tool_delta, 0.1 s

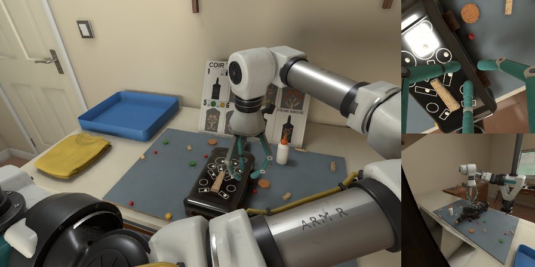R 87 464 489, -1 100 1, 12 1 -99, 29, tips 0 -20 199, 19 11 199, -17 10 199. Camera 576, -4 55 83, 100 7 0

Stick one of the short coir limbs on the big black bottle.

R573515522500501498496t500501500i496498500m500500500
